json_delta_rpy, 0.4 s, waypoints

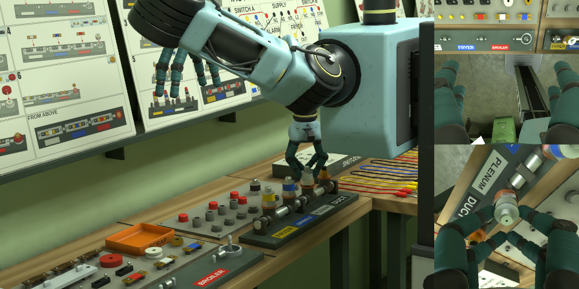R 369 -249 103, 5 -6 -100, 76 65 0, 23, tips 19 -19 131, 19 20 131, -19 7 127, -19 -7 127. L 358 202 389, 0 0 -100, 0 -100 0, 112, tips 19 66 131, 19 -66 131, -19 -66 131, -19 66 131. Base. Camera -544 1279 597, 60 -77 -23, -79 -60 -5

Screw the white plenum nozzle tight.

{"right": {"position": {"x": -16.0, "y": -2.1, "z": 0.0}, "rotation": {"roll": 0.0, "pitch": 0.1, "yaw": -59.3}, "grip": 0.06, "thumb": {"thumb_x": -0.1, "thumb_y": 10.2, "thumb_z": -3.3}, "index": {"index_x": 0.0, "index_y": -14.4, "index_z": -4.9}, "middle": {"middle_x": 0.0, "middle_y": -1.5, "middle_z": -0.4}, "ring": {"ring_x": 0.0, "ring_y": 1.5, "ring_z": -0.3}}, "left": {"position": {"x": 0.3, "y": 0.5, "z": -0.2}}}
